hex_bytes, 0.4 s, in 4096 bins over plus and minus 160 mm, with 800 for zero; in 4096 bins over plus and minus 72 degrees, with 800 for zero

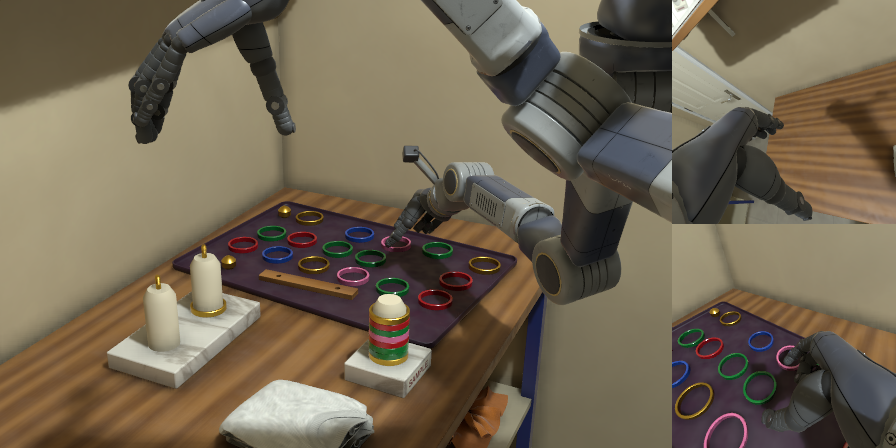R 108 645 1447, -60 79 15, 24 0 97, 45, tips 15 6 125, 15 87 125, 6 44 74, -10 40 66, -21 39 60. L -106 213 718, 0 100 0, 100 0 1, 96, tips 15 12 123, 21 -106 124, 4 -106 125, -13 -107 122, -28 -104 102. Base. Camera 721, 0 40 92, 100 1 0

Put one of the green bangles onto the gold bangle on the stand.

806883A9E7F77FF7F8880800800800800800800800800800800800800800800800806801800800800800000800800800800800800800800800800800800800800800800800800
